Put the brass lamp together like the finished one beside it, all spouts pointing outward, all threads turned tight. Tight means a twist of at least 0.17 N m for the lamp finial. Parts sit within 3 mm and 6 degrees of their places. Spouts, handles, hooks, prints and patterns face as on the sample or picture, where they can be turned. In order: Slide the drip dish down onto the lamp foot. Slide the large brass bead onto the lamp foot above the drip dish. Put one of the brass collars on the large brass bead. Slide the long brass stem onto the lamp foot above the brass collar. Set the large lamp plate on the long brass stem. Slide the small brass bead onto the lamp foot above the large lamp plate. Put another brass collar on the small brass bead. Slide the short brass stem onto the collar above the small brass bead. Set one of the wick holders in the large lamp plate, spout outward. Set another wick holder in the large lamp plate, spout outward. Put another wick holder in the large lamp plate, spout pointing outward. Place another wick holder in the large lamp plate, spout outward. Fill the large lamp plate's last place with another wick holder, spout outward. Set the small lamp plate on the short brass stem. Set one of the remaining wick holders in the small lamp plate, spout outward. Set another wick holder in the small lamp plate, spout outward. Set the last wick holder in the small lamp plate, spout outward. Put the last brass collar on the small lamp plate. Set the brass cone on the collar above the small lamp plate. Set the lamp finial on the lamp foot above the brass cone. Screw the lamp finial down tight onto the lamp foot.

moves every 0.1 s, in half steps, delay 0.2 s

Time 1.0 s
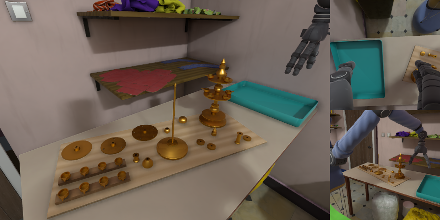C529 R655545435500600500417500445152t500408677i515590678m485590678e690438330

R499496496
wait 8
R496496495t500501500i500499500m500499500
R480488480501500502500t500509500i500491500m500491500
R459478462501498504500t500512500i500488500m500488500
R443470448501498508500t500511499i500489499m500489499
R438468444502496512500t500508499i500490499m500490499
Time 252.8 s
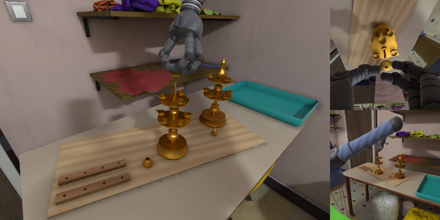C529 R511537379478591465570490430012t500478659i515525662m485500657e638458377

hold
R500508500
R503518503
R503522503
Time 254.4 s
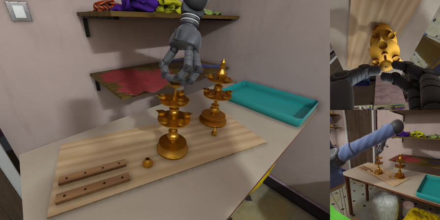C529 R511546379477591464570490430012t500478659i515525662m485500657e638464380

hold
R499518496
R499538496
R499540498e501520508
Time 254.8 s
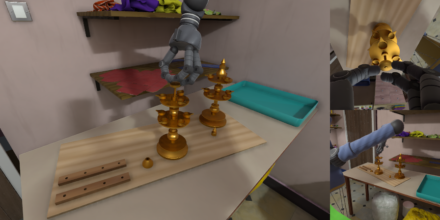C529 R511548379477591465570490430012t500477660i515524661m485500657e638464380

R499530498e502512506
R499516498
hold
hold
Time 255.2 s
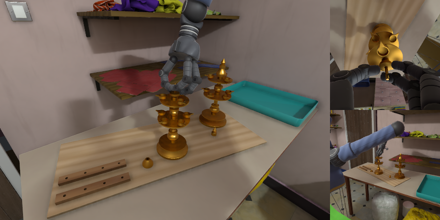C529 R511555379478591465570490430012t500477660i515524661m485500657e638467382

hold
R499500498t500504498i500494497
Rt500499500i500499500
Rt500498500i500501500m500502500
Rt500497500i500503500m500503500
Rt500495500i500504500m500505500
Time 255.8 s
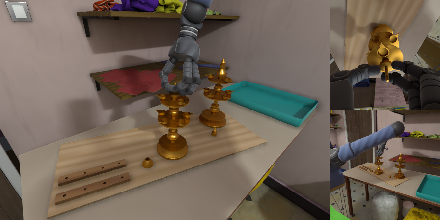C529 R511555379478591465570490430013t500477660i515524661m485501657e638467382

Rt500493499i500508499m500514501
Rt500489501i500513505m500533502
Rt500493501i500508502m500534502
Rt500497500i500502498
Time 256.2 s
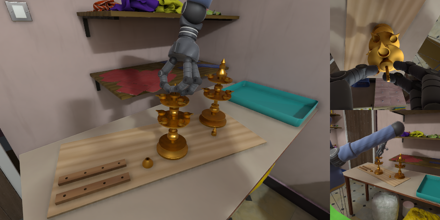C529 R511555379478591465570490430032t500469659i515532662m485514658e638467382

Ri500496496m500506501
Rt500501499i500496497m500497501
Rt500501499m500495501
hold
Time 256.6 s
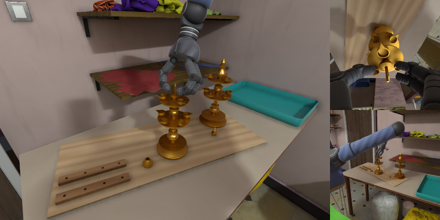C529 R511555379477591465570490430046t500466659i515533660m485535660e638467382

hold
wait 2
R505484502t500498500i500502500m500502500
R508472504500498500500
R497468491502492499500
